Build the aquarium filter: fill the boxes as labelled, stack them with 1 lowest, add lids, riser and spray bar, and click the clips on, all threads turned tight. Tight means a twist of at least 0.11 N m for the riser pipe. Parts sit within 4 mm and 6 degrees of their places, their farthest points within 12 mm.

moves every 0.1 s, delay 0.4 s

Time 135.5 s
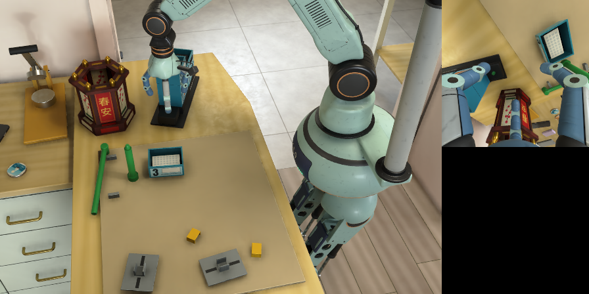C545 R464719518500600500416500445095t500444646i548528647m452528647e534607510

R501522476500512501500
R501515488500506500500
R500508495499503500500
hold
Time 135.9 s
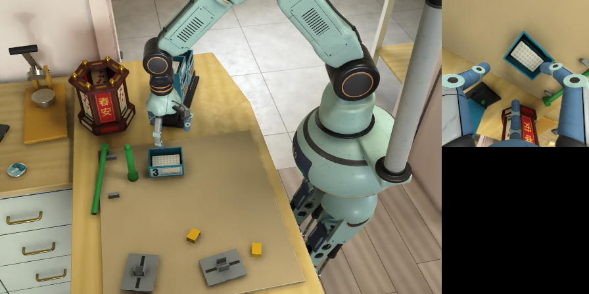C545 R464732496501600500402501478095t500444646i548528647m452528647e528612502

R500500501
hold
hold
R500505500500499500500
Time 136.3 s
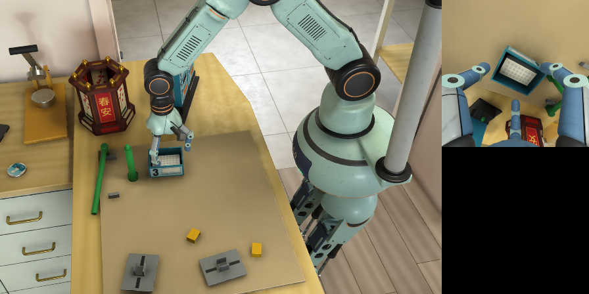C545 R464740489500600500400500491095t500444646i548528647m452528647e524615498

R501510500
R501516500
R501519500
R500516500
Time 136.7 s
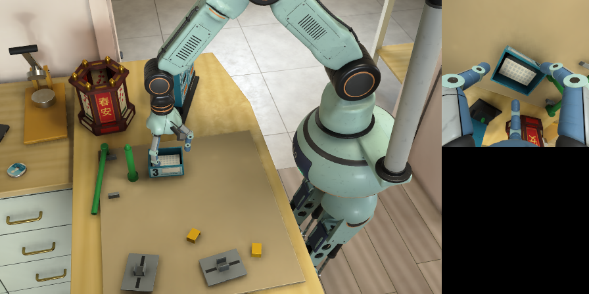C545 R464740489500600500400500491095t500444646i548528647m452528647e524615498

R500511500
R500505500
hold
hold
